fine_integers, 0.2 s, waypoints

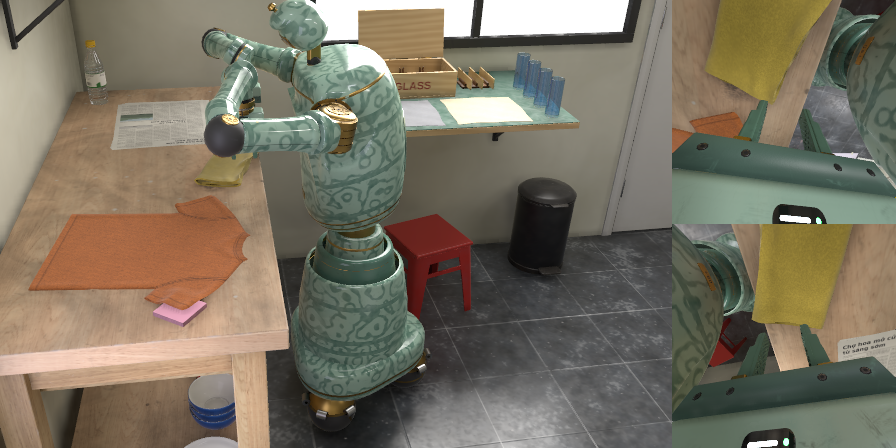R 326 -102 968, 0 0 -100, 100 1 0, 45. L 333 109 969, -1 0 -100, -100 0 1, 45. Base. Camera 387 1861 1737, -15 -86 -49, -99 16 1
32619,-10239,96793,-22121,-22267,16,4471,33257,10877,96921,22213,-22165,-126,4532,0,0,0

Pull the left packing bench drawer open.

32568,-10198,96807,-22157,-22270,23,4471,33201,10856,96877,22279,-22225,-63,4532,-4850,1510,0
